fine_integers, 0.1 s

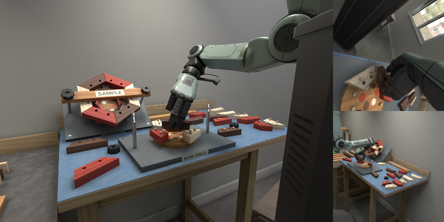R 268 325 106, 2 38 -92, -100 4 -1, 36, tips 20 28 148, 31 83 150, 8 83 150, -13 51 68. Base. Camera -355 251 281, 96 17 -22, 17 -99 -1
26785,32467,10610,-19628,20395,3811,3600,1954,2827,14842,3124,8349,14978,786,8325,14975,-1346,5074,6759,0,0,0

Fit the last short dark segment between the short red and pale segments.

24883,32401,9714,-21035,19273,4123,2139,2355,6822,13436,2882,6286,14368,694,6260,14180,-1343,5053,6795,-1,0,0
